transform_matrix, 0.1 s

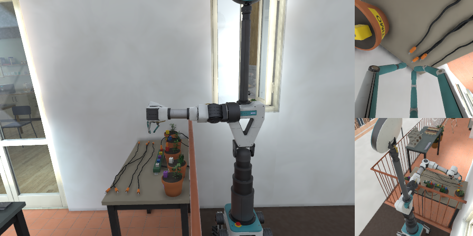R -444 -725 130, -40 -23 -89, 31 -95 10, 17, tips 0 -31 199, 6 3 199, -6 3 200. Base. Camera 1339 -369 746, -96 -6 -27, -4 100 -6
matrix: 0.862 0.307 -0.404 -0.444 0.231 -0.946 -0.226 -0.725 -0.452 0.101 -0.886 0.130; gripper: 0.017; thumb: 0.000 -0.031 0.199; index: 0.006 0.003 0.199; middle: -0.006 0.003 0.200
base: 0.000 0.000 0.000

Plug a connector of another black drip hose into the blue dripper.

matrix: 0.862 0.179 -0.475 -0.451 0.109 -0.979 -0.170 -0.722 -0.496 0.094 -0.863 0.074; gripper: 0.016; middle: -0.005 0.003 0.199
